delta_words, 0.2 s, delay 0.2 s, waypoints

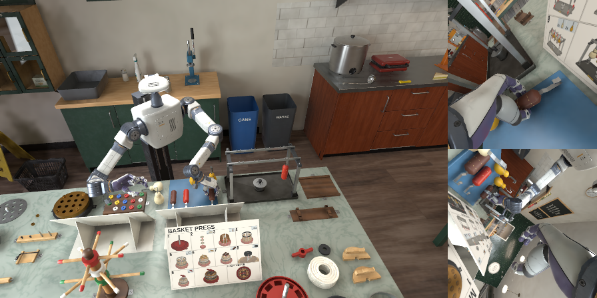R -436 981 934, 90 1 -44, 44 -1 90, 50, tips 15 14 124, 24 79 125, 6 79 125, -10 40 66, -21 39 60. L -107 1243 1127, 0 100 0, -100 0 -10, 28, tips 15 -25 124, 24 -68 125, 7 -69 125, -9 -40 61, -21 -39 55. Base. Camera 1274, -2 62 78, 100 3 0

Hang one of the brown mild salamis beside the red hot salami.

R right 0 tipaway 0 open 1t499500500r500500500l500500500 L up 5 cw 1 close 14t502475492i498513496m499512496r500499496l500499498 B500500500
